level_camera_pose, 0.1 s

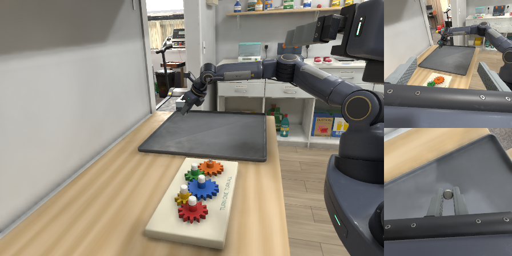R -47 364 1143, -48 81 34, 59 0 81, 17. L 188 32 362, -16 13 98, 97 20 13, 110. Camera 424, -1 36 93, 100 4 0
R488591536452581534559500581017 L547508340484513598597520513110

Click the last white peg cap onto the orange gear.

R490581527451581532554500584000
